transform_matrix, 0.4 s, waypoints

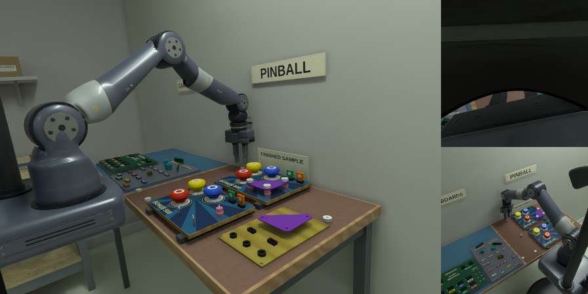R 661 61 39, 0 0 -100, 25 -97 0, 30. Base. Camera 12 -725 312, 56 80 -21, 80 -59 -9
matrix: 0.969 0.246 0.000 0.661 0.246 -0.969 0.001 0.061 0.000 -0.001 -1.000 0.039; gripper: 0.030
base: 0.000 0.000 0.000

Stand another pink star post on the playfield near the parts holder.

matrix: 0.969 0.246 0.000 0.661 0.246 -0.969 0.001 0.058 0.000 -0.001 -1.000 0.010
